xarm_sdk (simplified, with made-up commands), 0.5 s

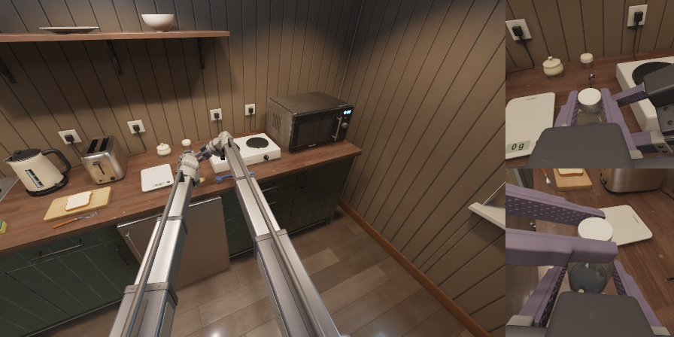R 977 -73 1062, 26 78 -57, 95 -31 0, 58. L 977 -72 1123, 95 -8 -31, -8 -100 0, 28. Camera 42 -35 1675, 74 -31 -60, -39 -92 0
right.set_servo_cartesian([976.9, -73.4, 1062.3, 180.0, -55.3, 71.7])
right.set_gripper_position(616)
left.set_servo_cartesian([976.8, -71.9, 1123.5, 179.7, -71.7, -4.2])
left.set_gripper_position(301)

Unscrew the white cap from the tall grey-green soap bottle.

right.set_servo_cartesian([977.5, -72.5, 1062.3, 180.3, -55.2, 71.3])
right.set_gripper_position(567)
left.set_servo_cartesian([976.1, -72.6, 1123.6, 179.6, -71.6, -4.0])
left.set_gripper_position(450)
